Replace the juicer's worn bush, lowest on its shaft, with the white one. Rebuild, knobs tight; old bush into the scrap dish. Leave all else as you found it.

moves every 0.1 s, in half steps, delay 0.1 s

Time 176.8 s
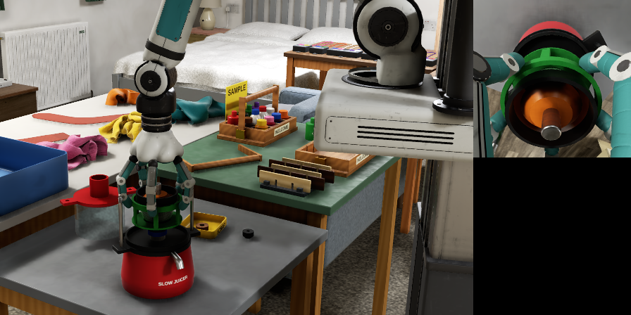C519 R464639581500600500554500416096t500443646i553483646m532545646r467545646l446482646e506483574

R502520502
R502510502
hold
hold
R502498502
hold
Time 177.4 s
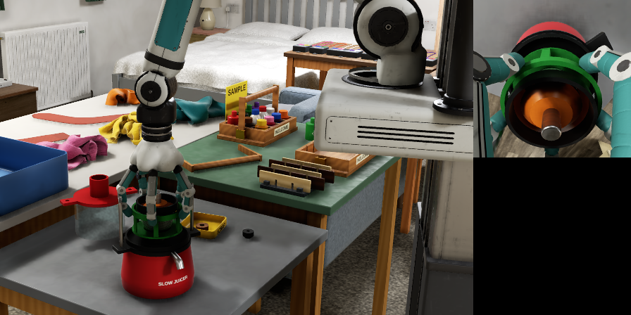C519 R464643581500600500554500416096t500443646i553483646m532545646r467545646l446482646e503486574

hold
hold
R502496502
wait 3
Rt500521496i470510492m482474492r519475492l531510492
R502500502t500510499i485505498m491487498r509487498l515505498
Rt500499500i500500501m500500501r500499500l500500501
Ri501500500m500501500r499500500l500499500
Rl500499500
Rt500499500m500500499r499500500l500500499
Ri501500500m501500500r500501500l499500500
Rt500495500i505498500m503504500r497504500l496499500
Rt500492500i510496500m507508500r495508500l492497500
Rt500490500i510496500m507509500r494509500l490496500
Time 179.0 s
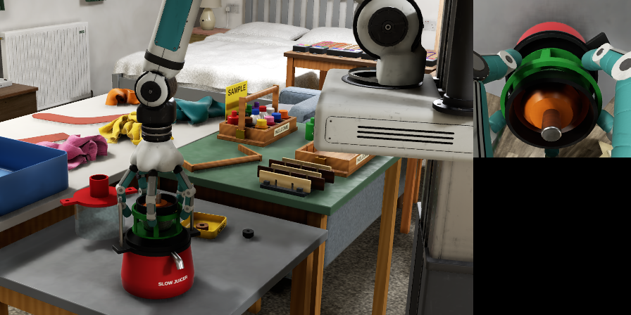C519 R464643581500600500554500416107t500438647i558481647m535549647r464549647l441481647e503486574

Rt500490500i510497500m507509500r494509500l490496500
Rt500490500i510497500m506508500r494508500l490497500
Rt500492500i508497500m505507500r495507500l492498500
hold
hold
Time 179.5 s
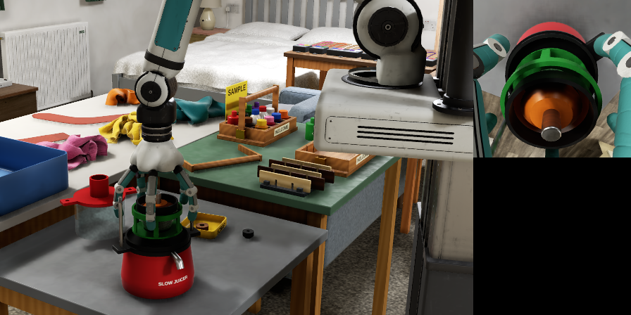C519 R464643581500600500554500416138t500423647i573476647m545562647r455562647l426476647e503486574

hold
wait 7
R502488500
R502470500
R502448502
R504432502
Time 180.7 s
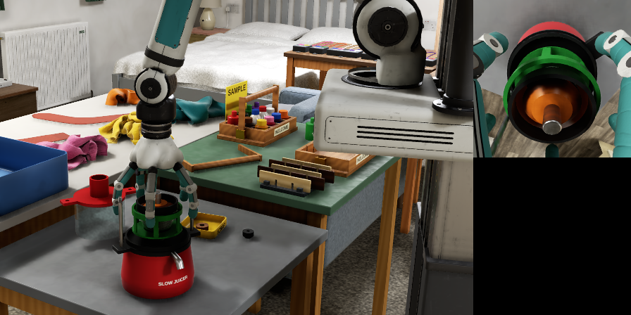C519 R464641581500600500554500416141t500422647i574476647m546563647r454563647l425476647e505485574

R500428508
R491434517
R478450539
R462470566
R449488583
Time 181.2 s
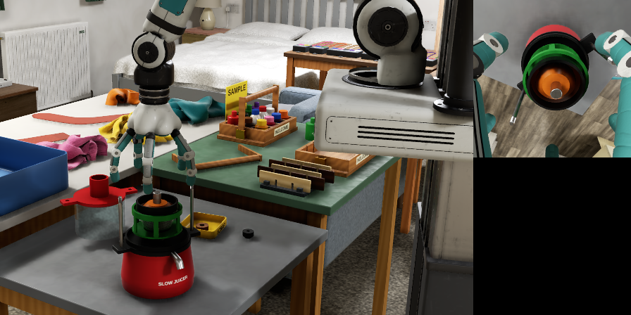C519 R462624585500600500554500416141t500422647i574476647m546563647r454563647l425476647e515475574

R447500589
R447508589
R447514589
R447518589
R449520587
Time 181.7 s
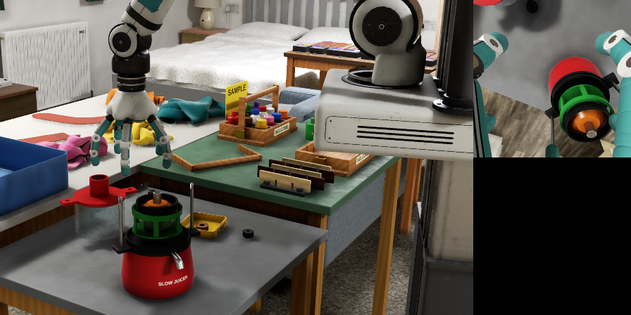C519 R447625607501600500554499416141t500422647i574476647m546563647r454563647l425476647e508484585

R449524587500502502500
R449528587
R449532585
R451534583
R452542579
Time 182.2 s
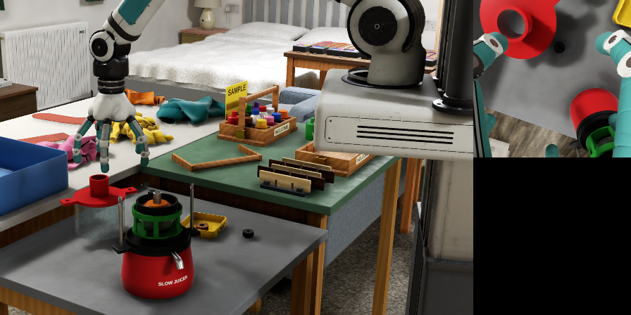C519 R433632630500600499553499415141t500422647i574476647m546563647r454563647l425476647e500500597

R454550575
R465560558
R480568535
R493564514
R498554504
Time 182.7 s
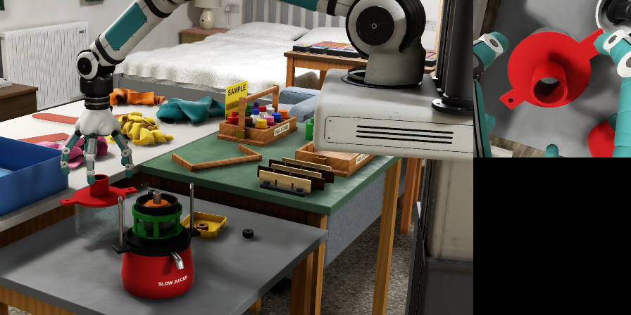C519 R422647647500600499553499415141t500421647i574476647m546563647r454563647l425476647e494525606

R500532500
R502514498
hold
hold
hold
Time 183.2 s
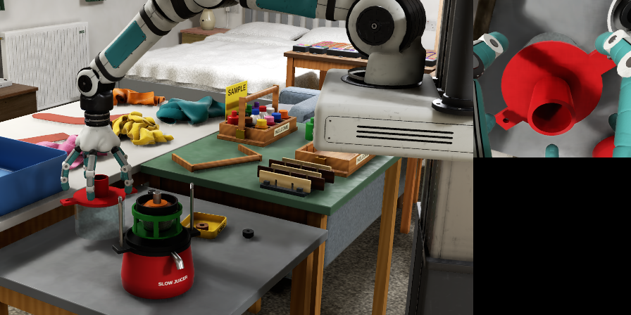C519 R422655648500600500553500415141t500422647i574476647m546563647r454563647l425476647e493531607

hold
hold
R502496496
hold
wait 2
R502516500
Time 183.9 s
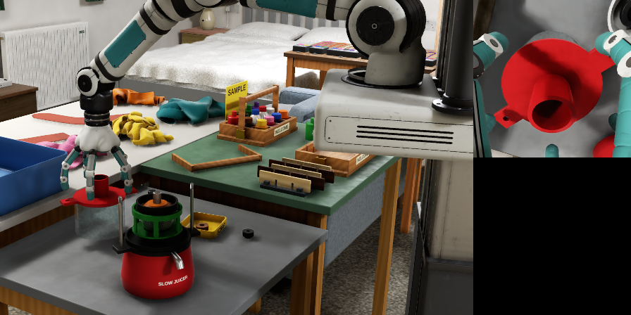C519 R422655647500600500553500415141t500422647i574476647m546563647r454563647l425476647e493531607

R502536500
R502550500
R502552500
R502544500
R502530498
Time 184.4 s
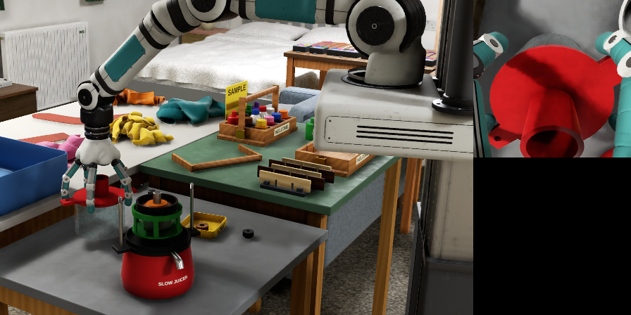C519 R422664648500600500553500415141t500421647i574476647m546563647r454563647l425476647e492540607

R502512498
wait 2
R502498500
Rt500504500i499501500m499499500r501499500l501500500
Rt500507500i496502500m497496500r503497500l504501500
hold
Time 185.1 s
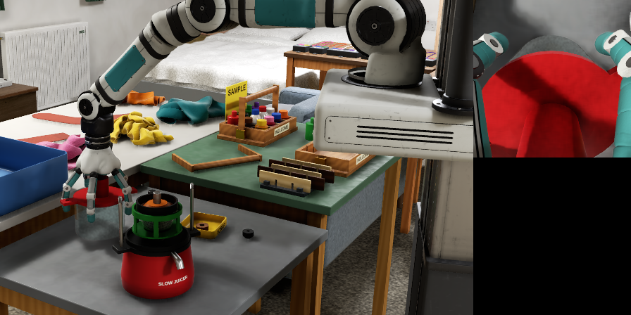C519 R422669647500600500553500415140t500422647i574476647m546563647r454563647l425476647e492544607

Rt500503500i496501500m497496500r502496500l505501500
Ri496501500m497496500r502496500l505501500
Ri496501500m497496500r502496500l505501500
Rt500501500i496501500m497496500r503496500l505502500
Rt500502500i496501500m497496500r503496500l505502500
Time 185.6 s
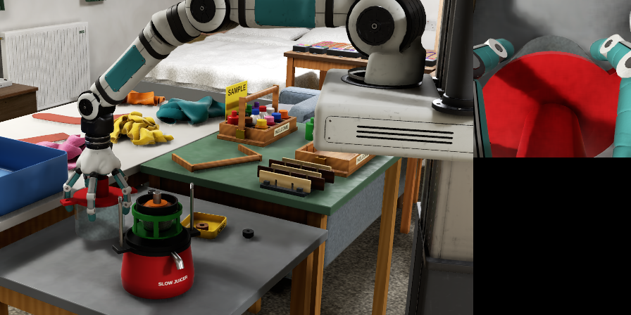C519 R422669648500600500553500415125t500428647i567478647m541556647r458557647l433478647e492543607

Rt500503500i496501500m497496500r503496500l505502500
Rt500504500i496502500m497496500r503496500l505502500
Rt500504500i500501500m497496500r503496500l499500500
Rt500499500m500499500r503496500l499500500
Rt500505500i492502500m496493500r504494500l508502500
Rt500515500i479506499m488483499r512484499l522507499
Rt500524498i467510496m480473495r519474495l533511495
Rt500525498i465511495m479471494r520472494l535511494
R502494500
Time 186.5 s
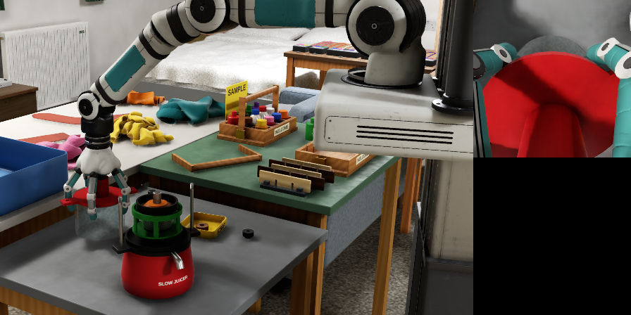C519 R422669648500600500553500415113t500433646i563480647m537552647r463551647l438480646e492544607

R504478498
R506456492i466510495
R515432477
R528420458
R537414446
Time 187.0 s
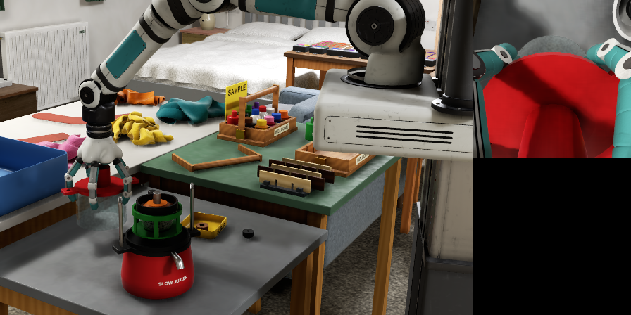C519 R424659644499600500553500415113t500433646i563480647m537552647r463551647l438480646e492534606

R540418436
R542422431
R546426429
R548428427
R548430425500498498500
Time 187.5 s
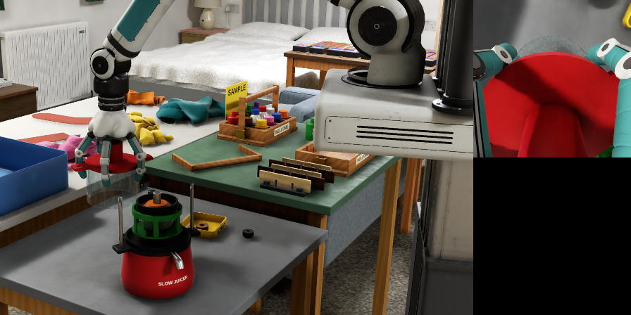C519 R435639627499600500553501415113t500433646i563480647m537552647r463551647l438480646e498504598

R548432423
R550436423
R552438423
R552442421
R551444419i465509495m481470494r519471494
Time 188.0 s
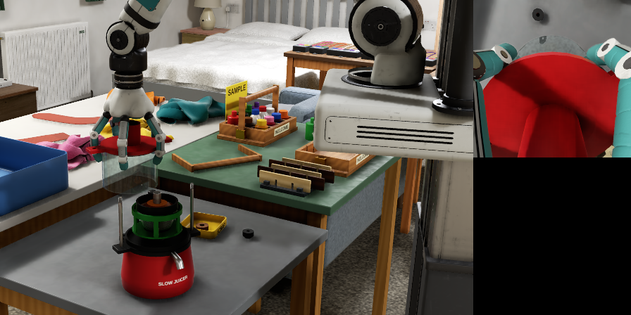C519 R448622607500600501553501416113t500433646i563480647m537552647r463551647l438480646e509483585

R553448417
R553458417
R551472419498498500500
R542498435
R530524456
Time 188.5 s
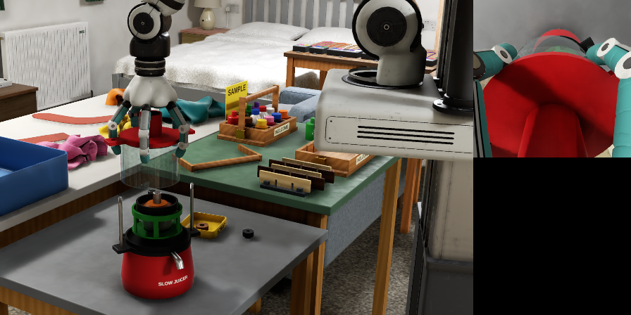C519 R461612585499600501554501416113t500433646i563480647m537551647r463551647l438480646e523470573

R515550479
R506564494
R504568502
R502566502
R502558502500500500500
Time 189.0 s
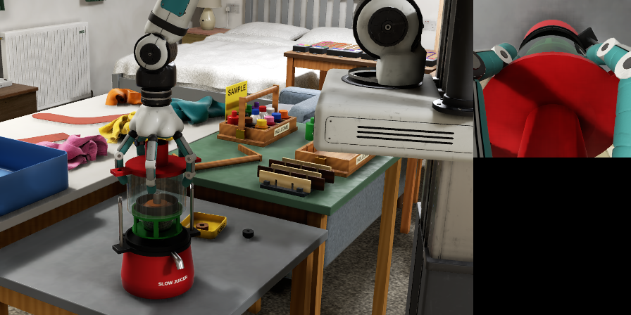C519 R464627581500600500554500416113t500433646i563480647m537551647r463551647l438480646e515475572

R504546502
R504524502
R502506502
Ri465509495r518471494l534509495
hold
hold
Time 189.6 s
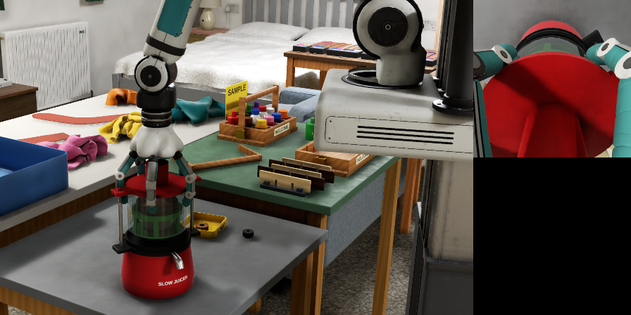C519 R464636581500600500554500416113t500433646i563480647m537551647r463551647l438480646e508481573

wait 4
R502500502
R502504502
R502506500
R502506500
R502508500
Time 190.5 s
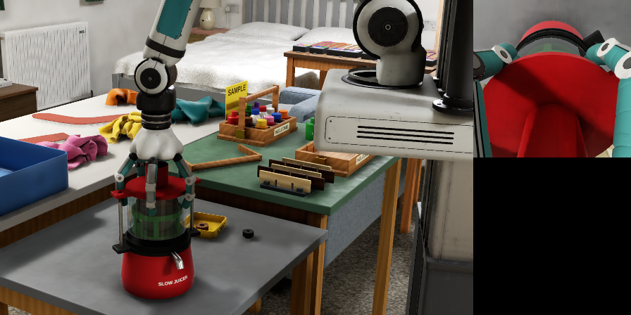C519 R464637581500600500554500416113t500433646i563480647m537551647r463551647l438480646e507482573

R502508502
R502508502
R502506502
R502508500i465508495r518471494
R502508500
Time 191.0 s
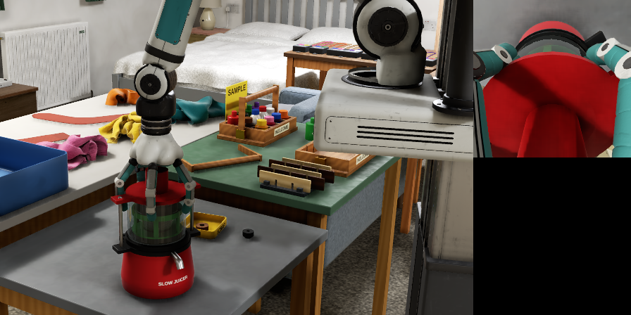C519 R464640581500600500554500416113t500433646i563480647m537551647r463551647l438480646e505484574

R502508502
R502506502
R502504502
hold
hold
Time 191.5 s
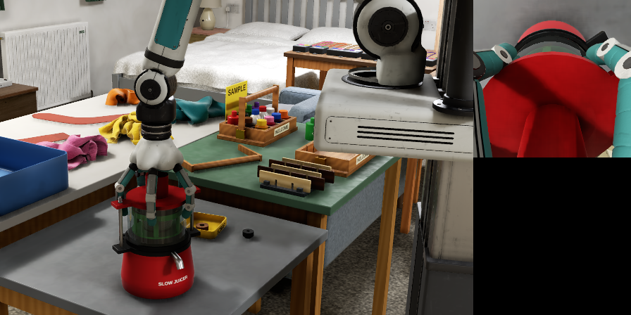C519 R464642580500600500554500416113t500433646i563480647m537551647r463551647l438480646e503486574

Rt500519500i473506498m486477497r513478497l526507498
Rt500506500i491502500m495492500r505492500l509502500
Rt500499500i501500500m500501500r500500501l500500501
Rr500501500l499500500
Rm501500500
Rt500499500i500499500r499500500
Rt500497500i502499500m502501500r498501500l498499500
Rt500494500i506497500m505506500r495506500l494497500
Rt500493500i509496500m507509500r494509500l490496500
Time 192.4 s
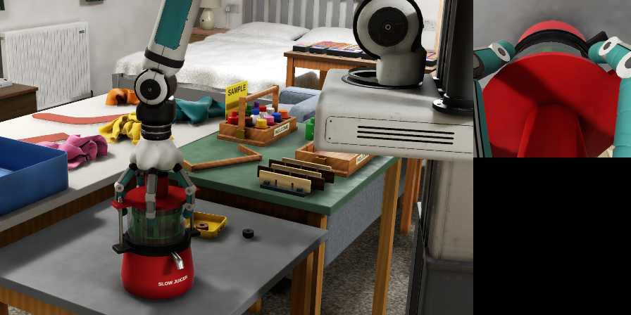C519 R464642581500600500554500416119t500429646i566479646m539554647r461553647l436480646e503486574

R502496502t500493500i509497500m506509500r494509500l491497500
R502482500t500496500i504499500m503505500
R502466500t500499500
R504444502
R504430502
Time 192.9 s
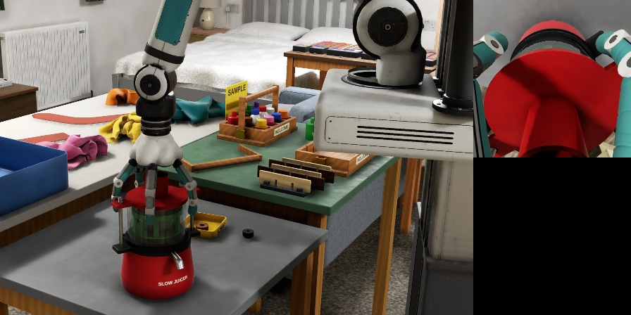C519 R464639581500600500554500416141t500421646i575476647m546564647r454563647l425476647e506483574

R502424502
R502428500
R502442502
R502458502
R502478502
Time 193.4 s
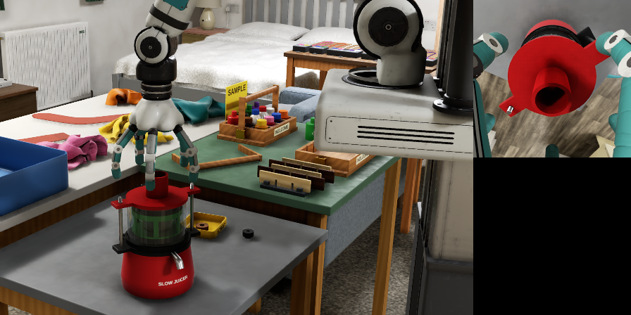C519 R464621581500600500554500416141t500422646i575476647m546564647r454564647l425476647e518472571

hold
hold
hold
hold
R513488515500502500500t500505501i497501500m499498500r501498500l503501500
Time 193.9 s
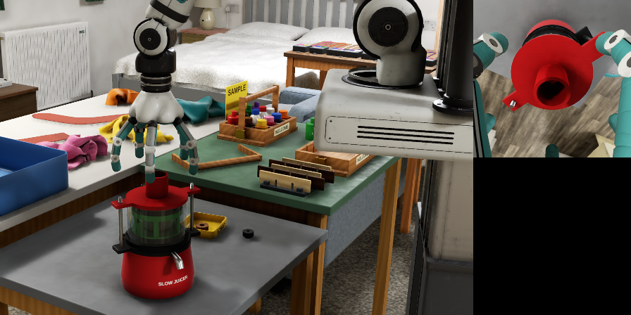C519 R464619581500600500554500416141t500422646i575476647m546564647r454564647l425476647e520471571

R526480533t500509501i494502500m497495500r503495500l506502500
R545486555500504500500t500511500i491503500m495492500r505493500l509503500
R560500573500508500500i490503500m494491500r506492500l510503500
R569514584500508500500t500505500i489503500m493491500r507491500l511504500
R569522586500508500500t500504500i489503500m493491500r507491500l511504500
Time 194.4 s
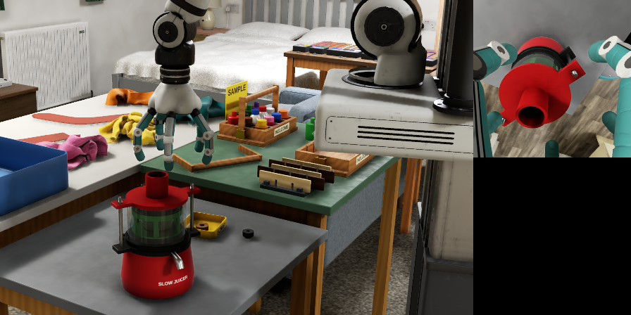C519 R474617593500600500550500414119t500433647i564479647m540555647r460555647l436479647e525468576

R569530584500508500500t500504500i489504500m493491500r506491500l511504500
R567534582502508500500t500506500i489504500m493491500r506491500l511503500
R565540582502508500500t500507500i489504500m493491500r506491500l511503500
R565546580502508500500t500508500i489504500m493490500r507491500l511503500
R565552576502508500500t500508500i489504500m493490500r507491500l511504500
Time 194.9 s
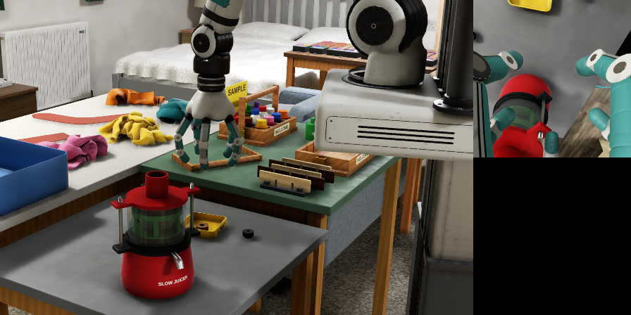C519 R491626616500600499544500410091t500442647i548485647m530541647r469542647l452484647e527471589

R562556573502508500500t500509500i489503500m493490500r507491500l511504500
R558564571500508500500t500510500i489503500m493491500r507490500l511504500
R554570567500508500500t500511500i489503500m493491500r507490500l511504500
R548578559502508498500t500511500i489504500m493491500r507490500l511504500
R541586552502508500500t500511500i495502500m497495500r504495500l505502500
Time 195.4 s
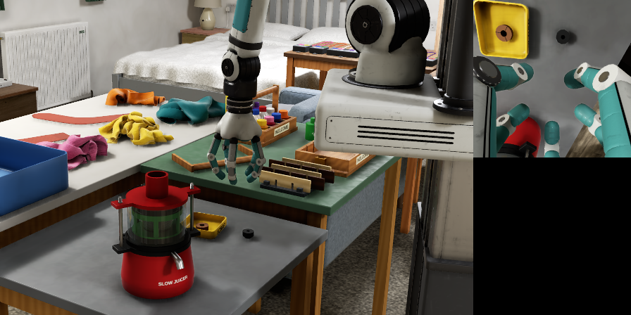C519 R506643634500600499537499407057t500457647i531490647m519527647r480528647l469490647e527482610

R532592540502508500500t500511500i495502500m497495500r504495500l505502500
R526590529502506500500t500511500
R515574515502504500500t500506500
R508554506502504500500t500502499i497501499m498498499r502497499l503500499
R504526500t500502500i499500500m500500499r501499500l501500500
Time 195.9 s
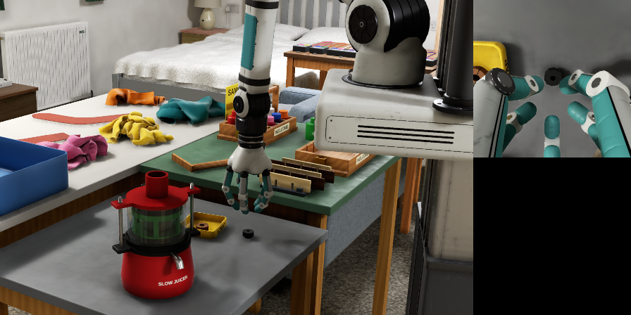C519 R513666643500600499532499405037t500472647i525492647m515521647r484521647l475492647e524502626

R502506498t500502500
R500498498
hold
hold
hold
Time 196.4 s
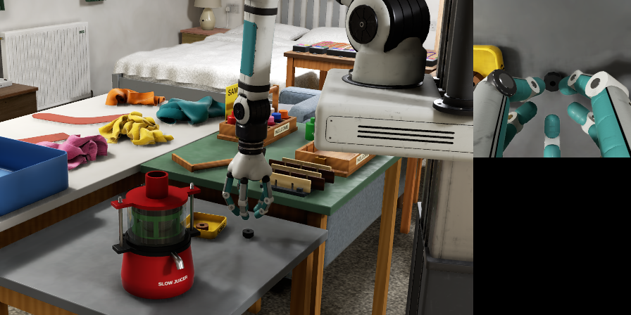C519 R513668643500600500531500405035t500474647i524492647m515521646r485521647l476492647e523505628

R502498498
hold
hold
R502498498
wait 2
R502516498
R502536498
R502550496
R502552498
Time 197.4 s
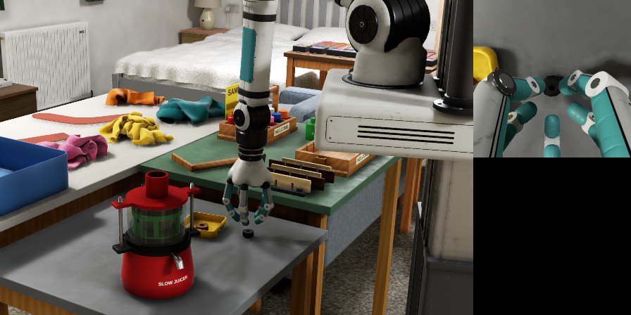C519 R513673642500600500531500405035t500474647i524492647m515521646r485521647l476492647e522509629

R502542498
R502528498
R502514498
R502504498
hold
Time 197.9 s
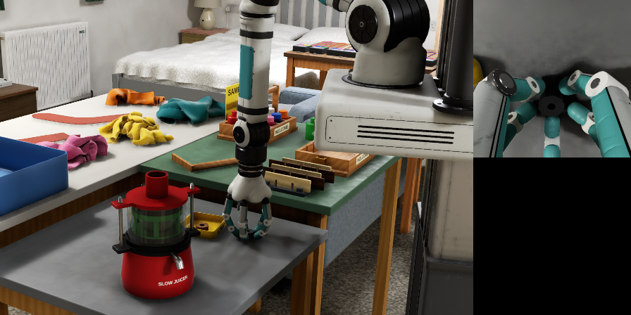C519 R513682642500600500531500405035t500474647i524492647m515521646r485521647l476492647e520518632

hold
Rt500504500i496501500m499498501r503496500l504501500
Rt500505500i494502500m498497501r504495500l506502500
Rt500505500m497496500r504494499
Rt500505500i494502499m496495499r504494499l506502499
Rt500505499i498501499m496495499r501498499l506502499
Rt500500499m497496500l501500499
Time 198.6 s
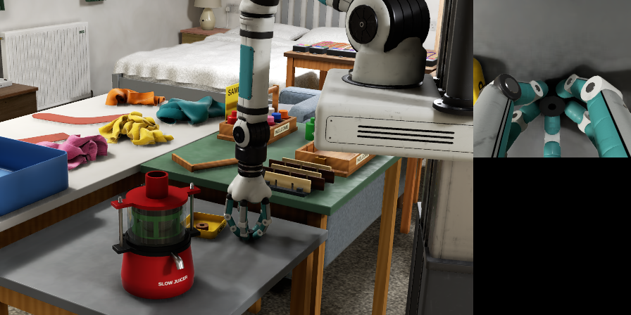C519 R513682642500600500531500405025t500479647i520493647m512517647r489516648l481494647e520518632

Rt500506497i491503496m496495497r505492495l508502496
Rt500514493i480506489m490486490r512482489l519506489
Rt500521488i472509481m484478482r518475481l528509481
Rt500521487i471510479m484477480r518474479l529509479
R500488498i471510480m484478481l528509480
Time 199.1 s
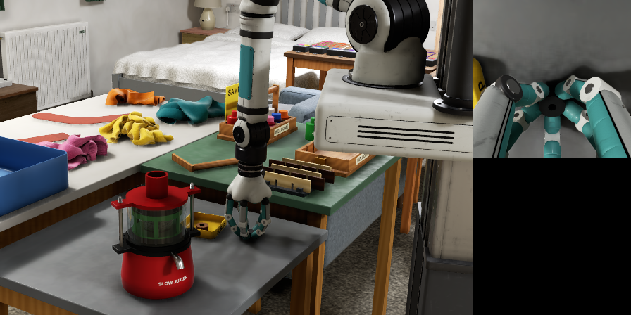C519 R513682642500600500531500405021t500481646i518494647m511515646r490515647l483495647e520518632

R500468494500498500500
R491446484500492500500
R480426467500484500500
R471416452500476500500
R467414442500472500500
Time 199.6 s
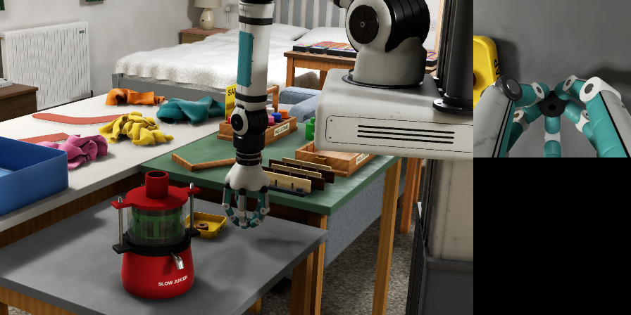C519 R511672639500600500537500407020t500481646i518494646m511515646r490515647l483495646e520508627

R464416438500470500500
R460416434500470500500
R460418432498472500500
R460422432498472500500
R458424430498470500500m483479482l528507480
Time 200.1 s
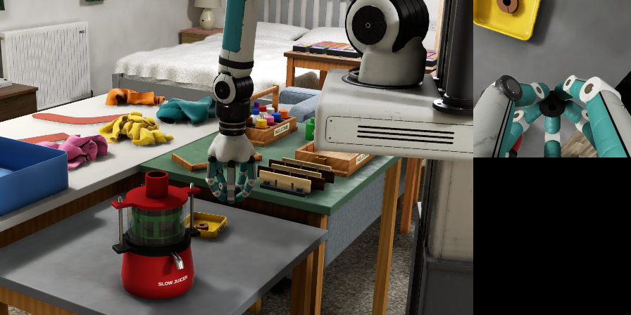C519 R500649623500600501560500420020t500482646i518494646m511515646r490515647l483495646e518487607

R456426428498470500500
R456428428498470500500
R456430426500470500500
R456438428500472500500
R458452432498474500500
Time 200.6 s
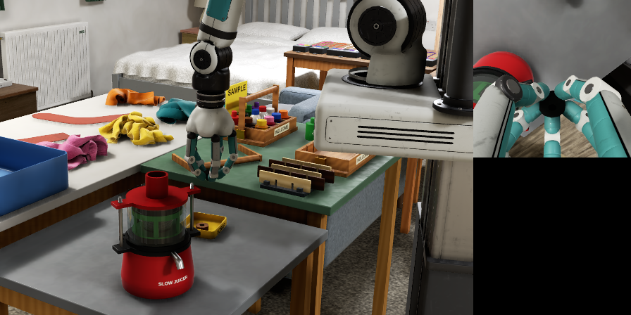C519 R489630603500600501580500439020t500481646i518494646m511515646r490515647l483494646e522473586

R467476448498480500500
R480504469
R491518486498496502500
R498512496
hold
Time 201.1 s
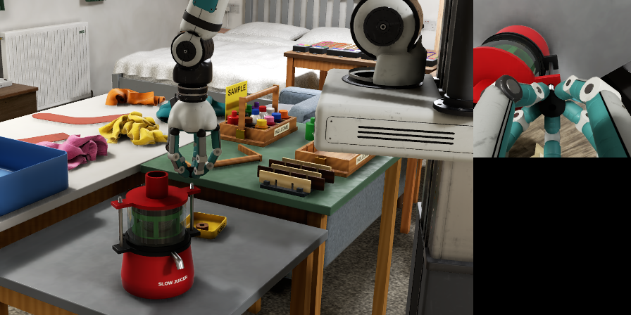C519 R481626591500600500588500452020t500481646i518494646m511515646r490514647l483494646e522471578

hold
hold
hold
hold
R504500504
hold
